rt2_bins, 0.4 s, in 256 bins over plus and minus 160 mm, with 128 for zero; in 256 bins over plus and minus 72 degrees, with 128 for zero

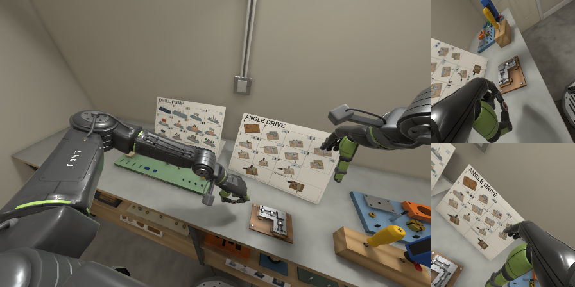R 457 -192 313, 0 0 -100, 100 0 0, 96, tips 15 -12 123, 21 106 124, 4 106 125, -13 107 122, -28 104 102. L 387 44 79, 0 1 -100, -27 96 0, 8, tips 18 -30 107, 18 -62 108, 6 -45 64, -10 -41 57, -22 -41 52. Base. Head 18 40. Camera 105 25 600, 73 23 -64, 30 -95 0

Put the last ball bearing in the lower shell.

0 128 127 128 128 128 128 0 128 128 128 128 128 128 128 128 128 128 128 128 128 128 128 115 42 122 128 128 106 255 128 128 128 128 128 128 128 128 128 128 128 128 128 128 128 128 128 128 128 128
